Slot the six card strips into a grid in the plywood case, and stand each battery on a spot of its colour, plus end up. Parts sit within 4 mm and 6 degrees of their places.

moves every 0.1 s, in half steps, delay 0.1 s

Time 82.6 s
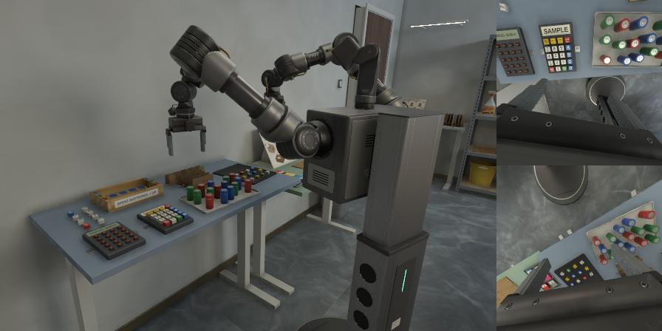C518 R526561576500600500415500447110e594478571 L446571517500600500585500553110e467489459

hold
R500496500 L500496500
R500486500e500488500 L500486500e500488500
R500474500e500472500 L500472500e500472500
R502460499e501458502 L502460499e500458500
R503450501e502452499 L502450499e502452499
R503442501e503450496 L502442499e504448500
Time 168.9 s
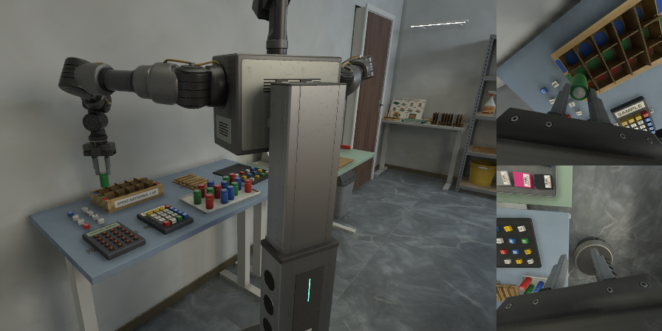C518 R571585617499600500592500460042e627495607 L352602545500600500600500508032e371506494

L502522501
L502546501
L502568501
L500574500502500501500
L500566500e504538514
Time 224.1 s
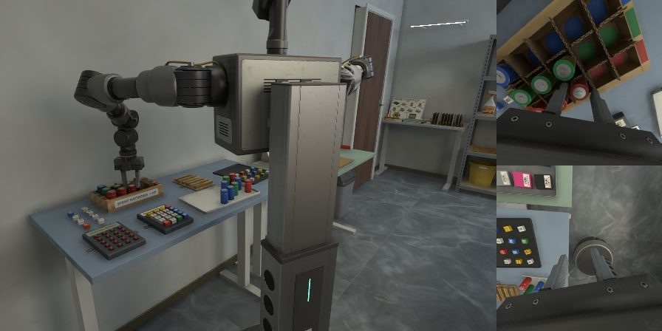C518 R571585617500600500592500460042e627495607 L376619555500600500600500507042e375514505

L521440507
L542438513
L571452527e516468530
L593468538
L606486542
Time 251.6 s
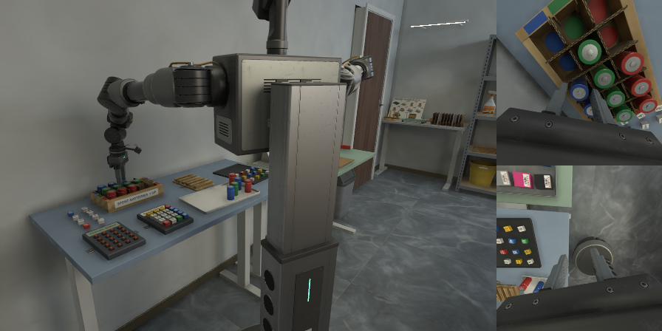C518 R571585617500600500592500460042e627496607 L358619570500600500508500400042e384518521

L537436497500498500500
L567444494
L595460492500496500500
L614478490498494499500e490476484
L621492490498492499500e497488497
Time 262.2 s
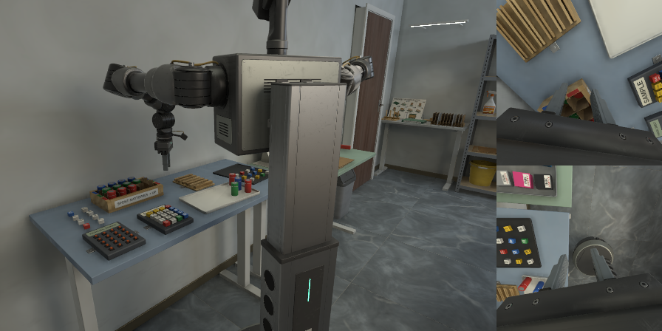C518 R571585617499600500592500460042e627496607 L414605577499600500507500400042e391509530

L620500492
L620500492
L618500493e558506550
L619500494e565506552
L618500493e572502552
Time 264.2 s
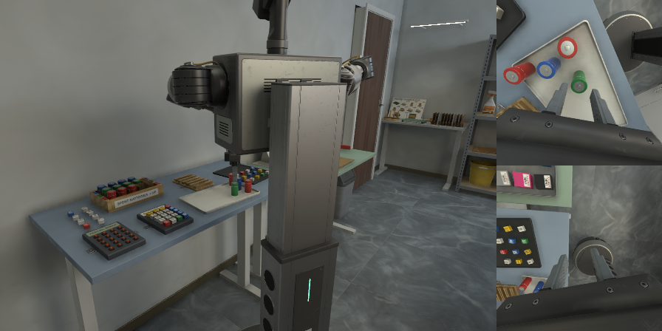C518 R571585617499600500592500460042e627496607 L486618575500600500507500400042e435522558

L500528500
L498516499
hold
hold
L500500500
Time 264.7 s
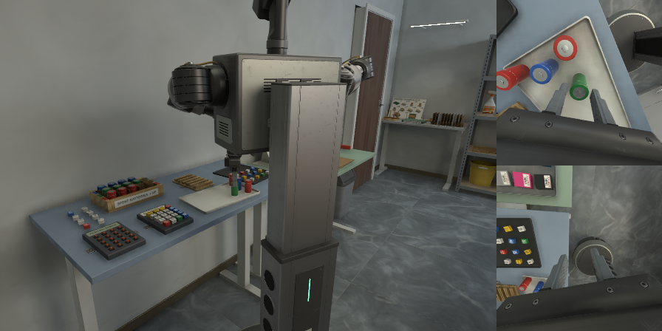C518 R571585617499600500592500460042e627496607 L486623575500600500507500400042e435525557

hold
L500500500500500500478
hold
hold
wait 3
L500488500
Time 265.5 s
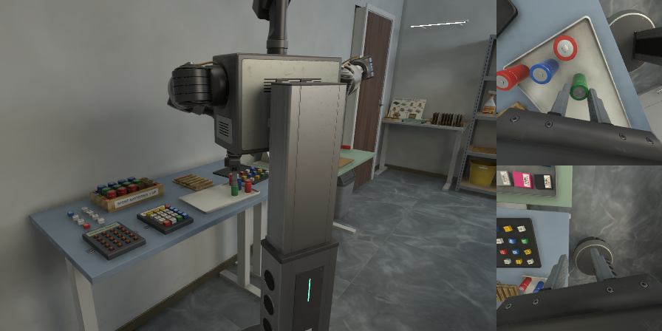C518 R571585617499600500592500460042e627496607 L486623575500600500507500400032e435525557

L500464500
L498434499e487448502
L496408499e483428501
L479400502e473416498
L453408504e462406488
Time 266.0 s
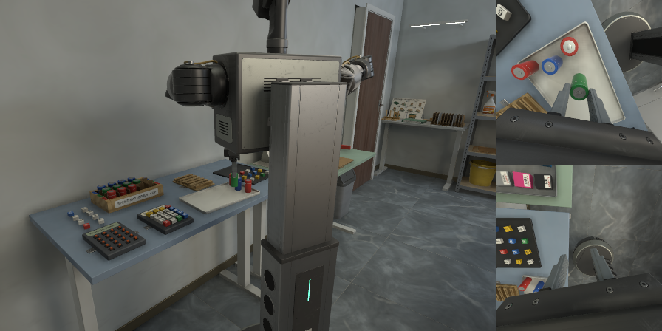C518 R571585617499600500592500460042e627495607 L484607575500600500507500400032e432513558

L423430505e436416476
L401452507e419444464
L387476506e411472457
L380490508e411482451
L379496510e419486451
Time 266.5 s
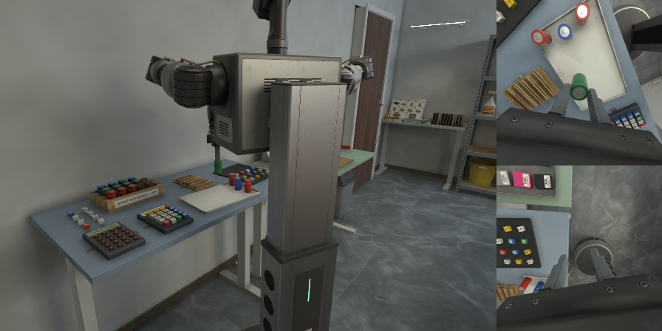C518 R571585617499600500592500460042e627496607 L461596576500600500507500400032e414500549

L382500509e424490449
L382498509e428492448
L381500506
L380498508
L380500508
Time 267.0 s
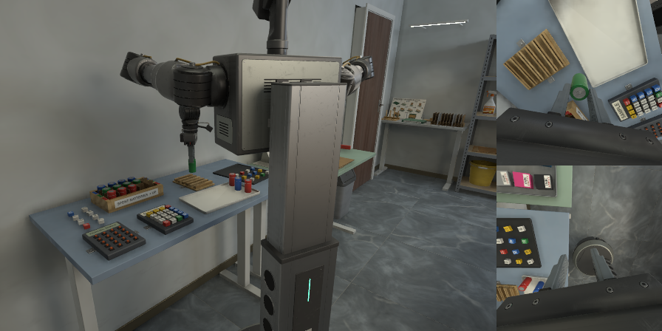C518 R571585617499600500592500460042e627496607 L432596578500600500507500400032e397499536

L380500508
L382500509
L382498509
L382500509
L384504507
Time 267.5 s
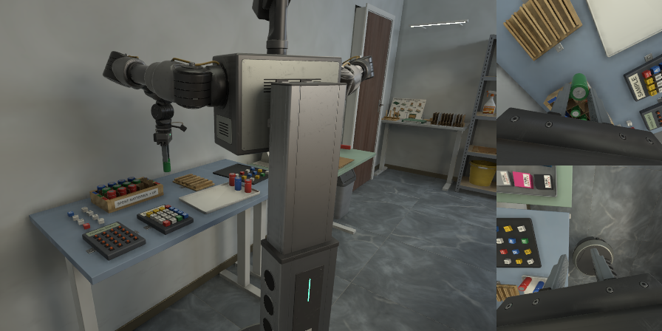C518 R571585617499600500592500460042e627496607 L402596579500600500507500400032e389499526

L389512507
L408520506
L436528505
L467526504
L487516502
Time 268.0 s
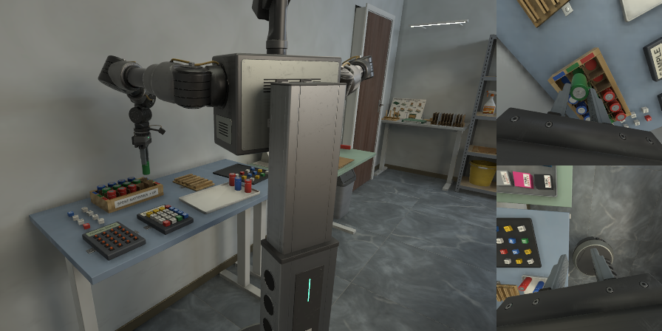C518 R571585617500600500592500460042e627496607 L382601580500600500507500400032e387504525

hold
hold
hold
L501520498
L501544498
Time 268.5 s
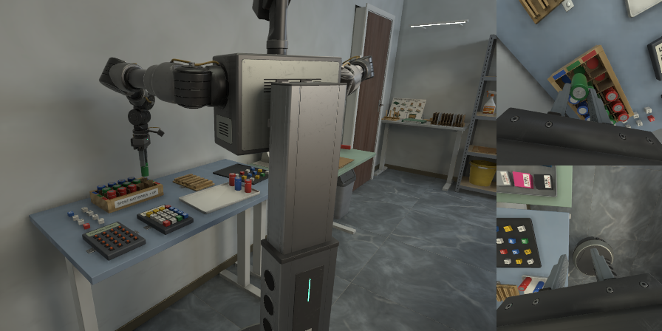C518 R571585617499600500592500460042e627496607 L382603580500600500507500400032e387505526

L503568499
L500574500
L500566500
L500546500
L502524501
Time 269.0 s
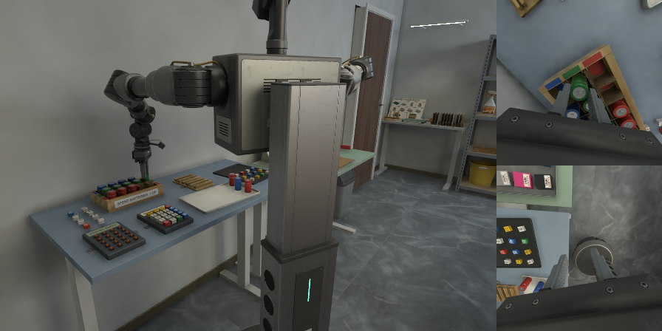C518 R571585617500600500592500460042e627496607 L382619580500600500507500400032e389516528

hold
hold
hold
hold
L501500498501500498510
hold
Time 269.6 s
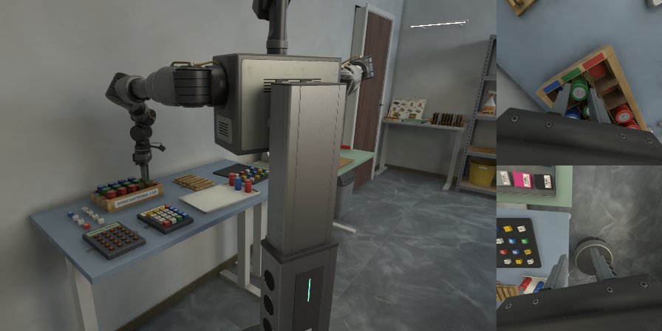C518 R571585617499600500592500460042e627496607 L382620580500600500507500400034e390517528

hold
L500500500
L500488500
L500464500
L513442504
L539434510
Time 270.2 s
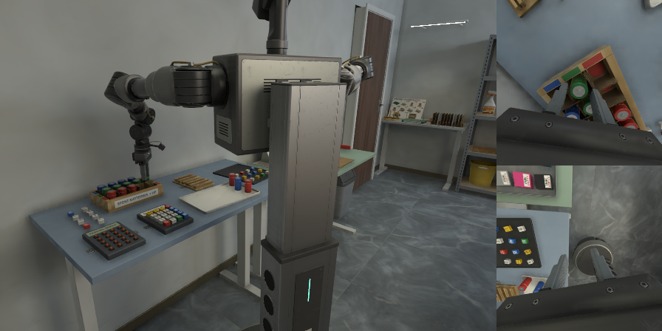C518 R571585617500600500592500460042e627496607 L382616580500600500507500400042e388513527

L570444516
L598462523
L613482527
L621494530e544494546
L621500528
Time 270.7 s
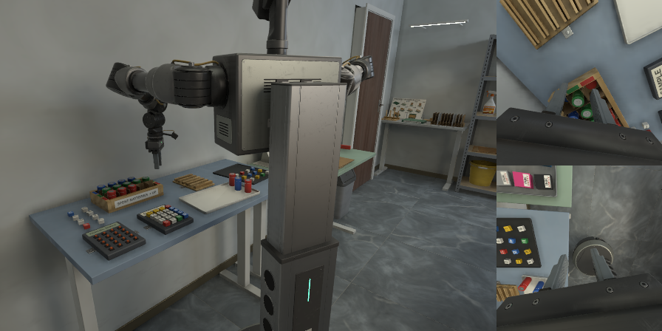C518 R571585617500600500592500460042e627496607 L403606586500600500507500400042e394508533

L623500529
L619500527
L619498529500500500500
L621498528
L623500529
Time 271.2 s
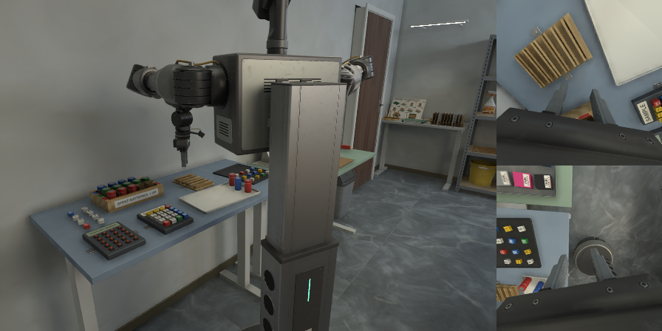C518 R571585617500600500592500460042e627496607 L432605593500600500507500400042e408510546

L621500528e585504550
L621500530
L619500529
L619506527
L613516527
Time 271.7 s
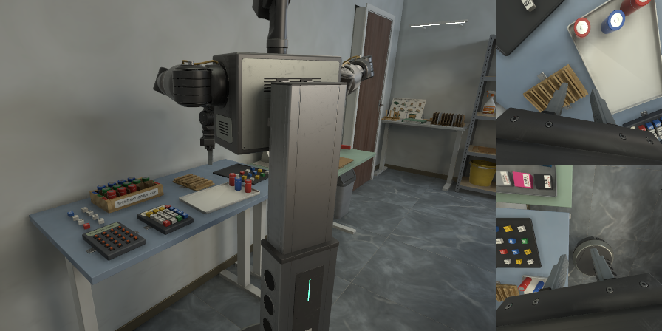C518 R571585617500600500592500460042e627496607 L462606601500600500507500400042e431512557

L603534524
L580546519
L545552510
L518542504
hold
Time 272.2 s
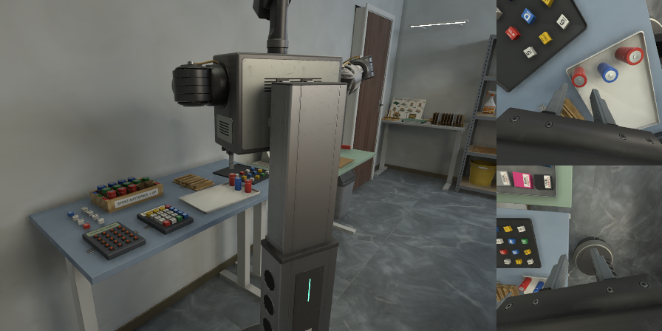C518 R571585617499600500592500460042e627496607 L481615606500600500507500400042e449521561

hold
hold
L500500500
L502502501
L500514500
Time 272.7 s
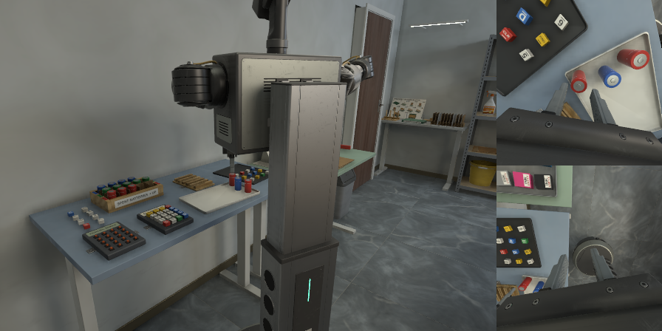C518 R571585617499600500592500460042e627496607 L481617606500600500507500400042e449521561

L500524500
L498530499
L500528500
L500518500
hold
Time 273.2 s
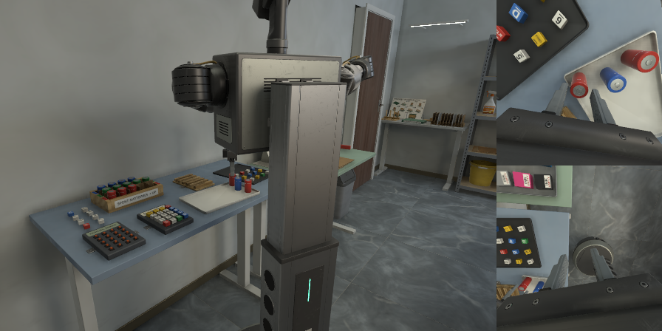C518 R571585617499600500592500460042e627496607 L481623606500600500507500400042e451526561

hold
hold
L500500500500500500478
hold
hold
hold
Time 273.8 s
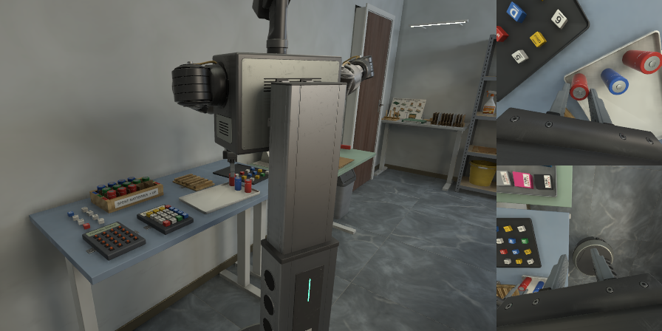C518 R571585617499600500592500460042e627496607 L481623606500600500507500400032e451526561

L501488498
L501464498
L496432499e481446509
L494404498
L478396491
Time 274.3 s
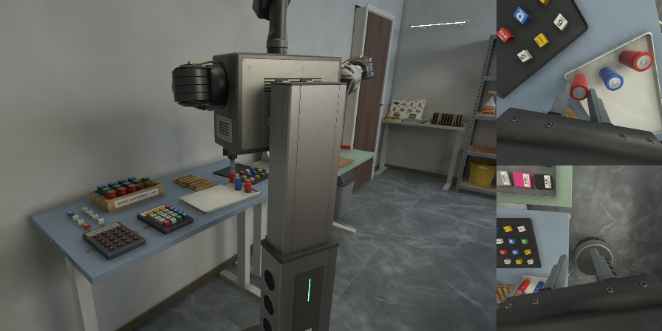C518 R571585617499600500592500460042e627496607 L481615606500600500507500400032e448517561

L454406481
L424432470e416432480
L401456460e400444470
L389476454e393464462
L385490453e394480456
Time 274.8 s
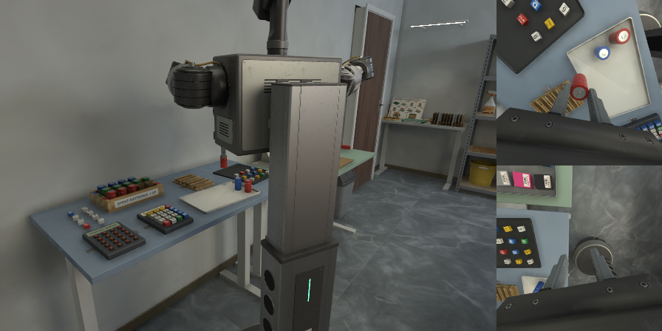C518 R571585617499600500592500460042e627496607 L466597600500600500507500400032e426503555

L387498452
L389498454
L389498454
L387500454
L387500452e423490438
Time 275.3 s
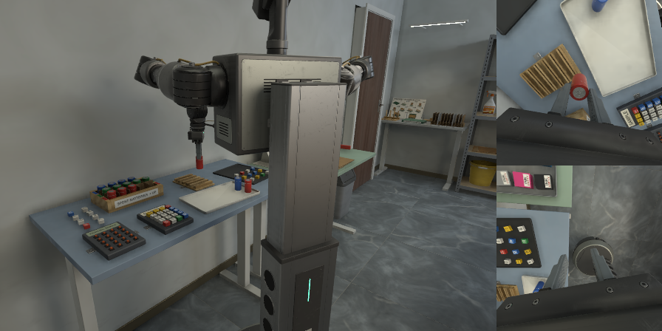C518 R571585617499600500592500460042e627496607 L438596588500600500507500400032e403501541

L387500454e428488435
L389498454e431494432
L389498454e434502429
L389500452
L387500454
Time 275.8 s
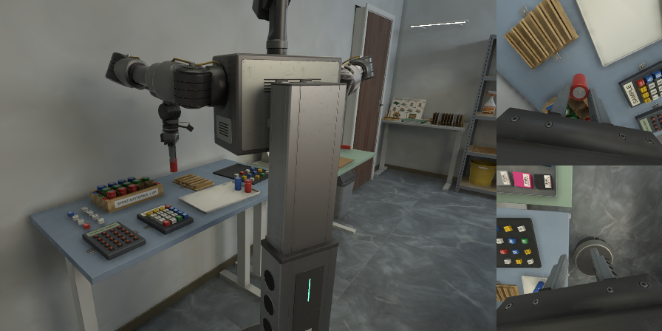C518 R571585617499600500592500460042e627496607 L411596576500600500507500400032e387500524

L389504454
L394512456
L411522463
L439530474
L468526488
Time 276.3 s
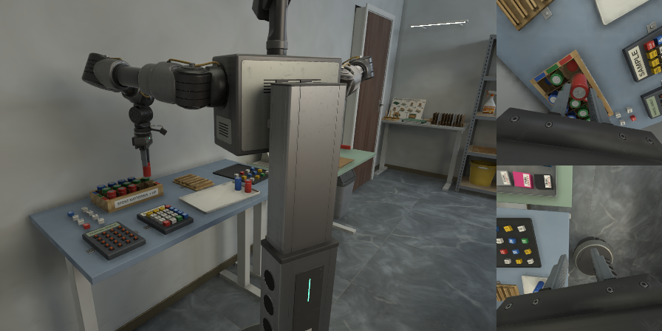C518 R571585617499600500592500460042e627496607 L386599565501600500507500400032e378503511

L487514494
hold
hold
L502498501
L502502501
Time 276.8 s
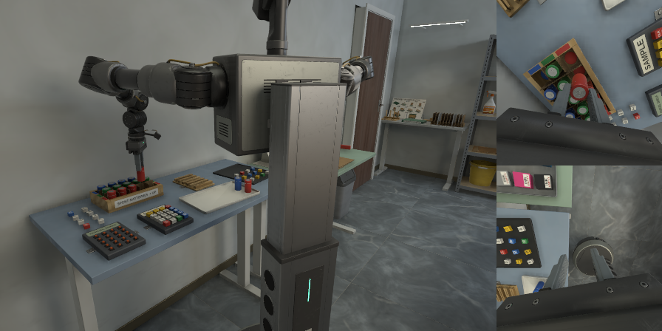C518 R571585617499600500592500460042e627496607 L383602564500600500507500400032e378504510

L502522501
L500544500e503522509
L500566500e506538514
L500572500e507540517
L501566498e507542513
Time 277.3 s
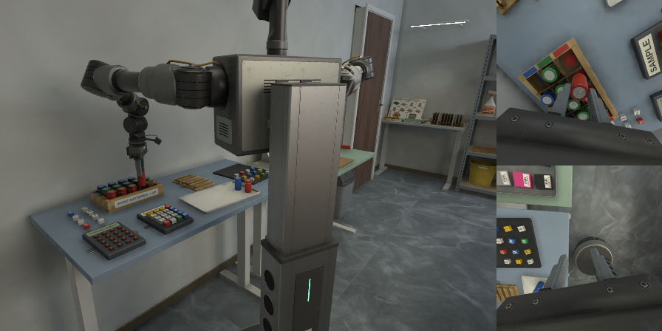C518 R571585617499600500592500460042e627496607 L384612564500600500507500400032e379510513

L500546500e506530508
L500524500
L500506500
hold
hold
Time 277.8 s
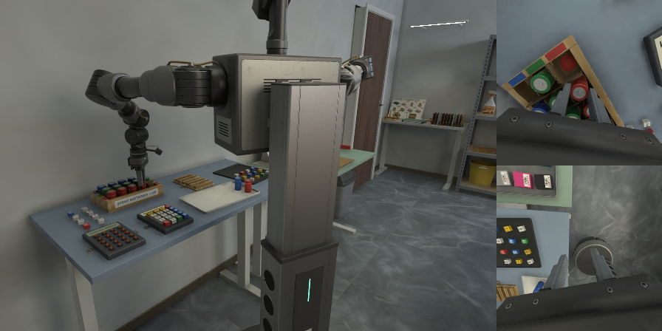C518 R571585617499600500592500460042e627496607 L383620564500600500507500400032e379515514

hold
L500502500500500500510
hold
hold
L500500500
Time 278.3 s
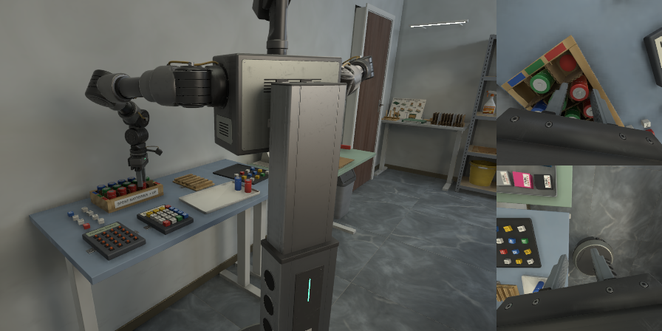C518 R571585617499600500592500460042e627496607 L383620564500600500507500400042e379515514

L500486500
L501464498
L514444502
L534438506
L562446516
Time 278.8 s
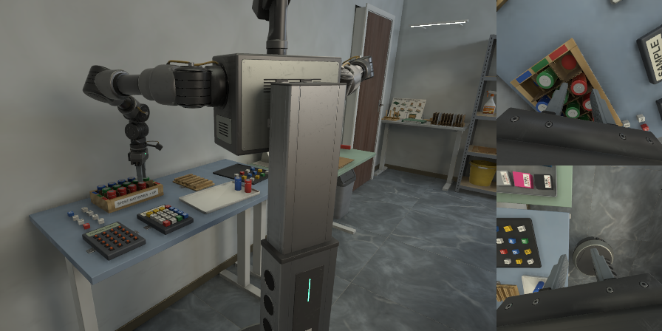C518 R571585617500600500592500460042e627496607 L386611565500600501508501400042e379509513

L590462522
L609478526e532484550
L617490529
L615498528
L617502527
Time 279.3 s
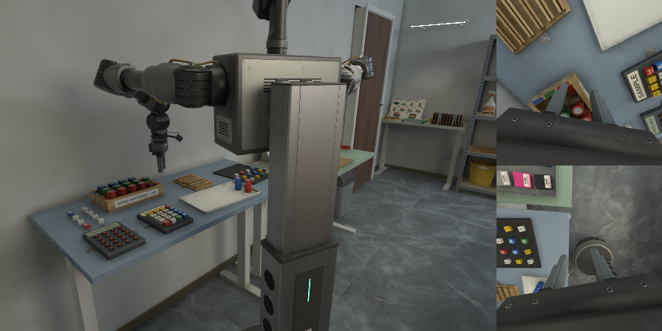C518 R571585617499600500592500460042e627496607 L411606571500600500508500400042e386506524

L615500528
L615500528
L616500526e567502565
L615498528
L617498529
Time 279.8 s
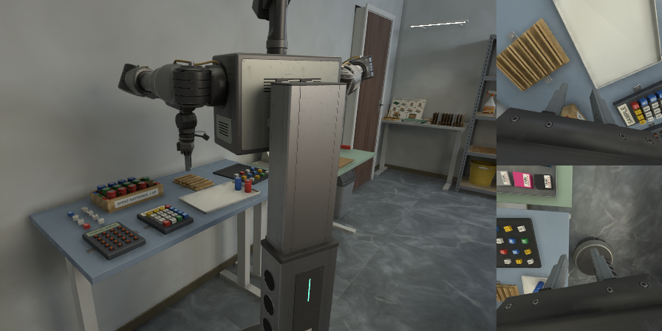C518 R571585617500600500592500460042e627496607 L439606579500600500507500400042e401508540

L617500529
L616500526
L616500526
L616502526
L617506529e604510543
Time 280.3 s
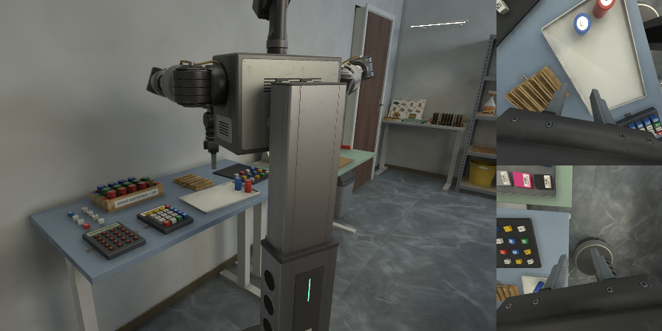C518 R571585617500600500592500460042e627496607 L467606586500600500508500400042e423511554

L609518526e605516540
L600534523
L572546517
L541550509
L513540504
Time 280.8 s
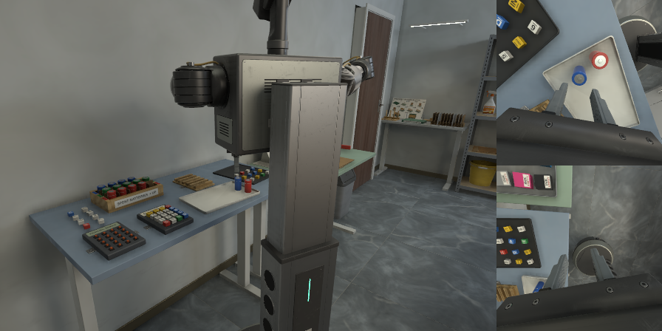C518 R571585617499600500592500460042e627496607 L488614591500600500508500400042e443518560

L502522501
hold
hold
hold
L500512500
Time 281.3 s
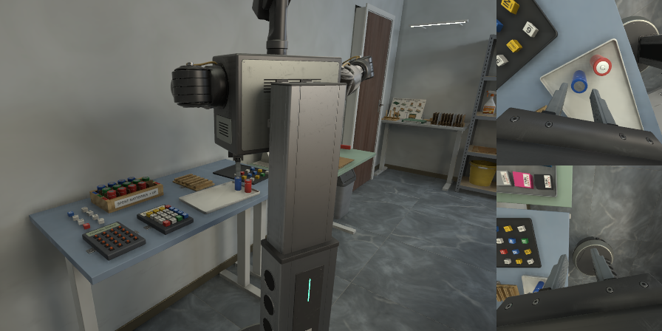C518 R571585617499600500592500460042e627496607 L489617592500600500507500400042e444520560

L500526500
L499532497
L498528499
L500516500
hold
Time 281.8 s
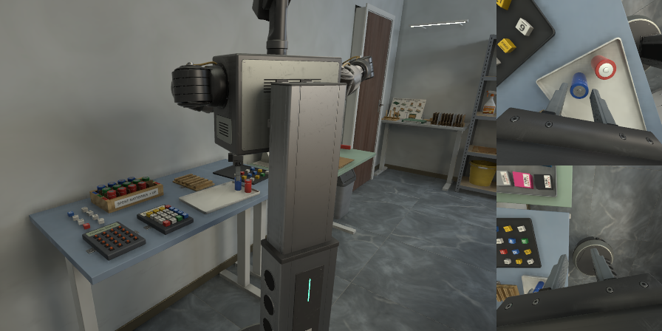C518 R571585617499600500592500460042e627496607 L489623591500600500507500400042e445525560

hold
L500500500
hold
L500500500500500500478
hold
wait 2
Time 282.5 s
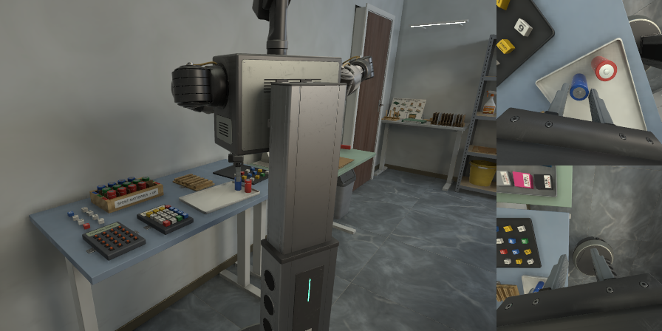C518 R571585617499600500592500460042e627496607 L489623592500600500507500400032e446525560

hold
hold
L500488500
L500464500
L498434499
L494408498e480430502
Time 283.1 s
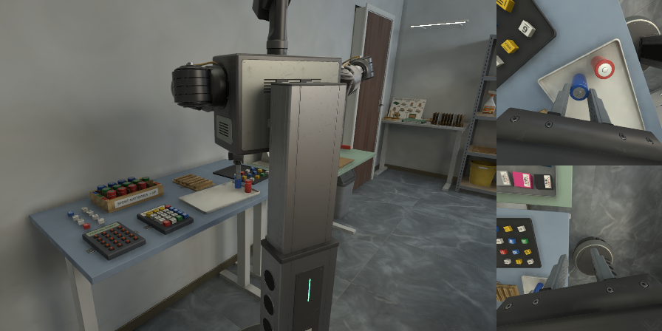C518 R571585617499600500592500460042e627496607 L489617592500600500507500400032e444521560

L478400497
L452408499e452420491
L425430499e440426483
L399452500e426440475
L385476497
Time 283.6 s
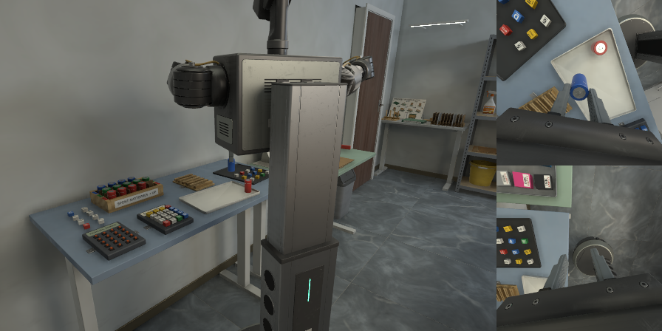C518 R571585617499600500592500460042e627496607 L476597591500600500507500400032e432503557

L379490497
L379496497
L379498497
L381500498
L381500498e439492462
